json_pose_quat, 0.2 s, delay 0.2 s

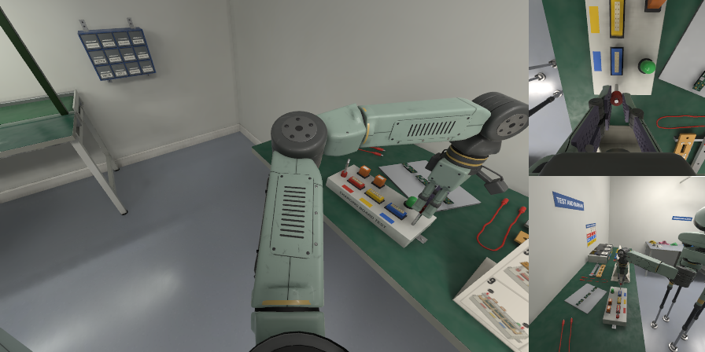R 725 -215 120, 0 -1 -100, 83 -56 0, 17. Base. Head 23 41. Camera 233 33 535, 69 29 -66, 39 -92 0
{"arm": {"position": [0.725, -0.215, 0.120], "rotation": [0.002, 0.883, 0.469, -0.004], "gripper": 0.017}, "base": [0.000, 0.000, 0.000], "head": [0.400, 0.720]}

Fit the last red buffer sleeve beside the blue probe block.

{"arm": {"position": [0.725, -0.215, 0.074], "gripper": 0.000}}
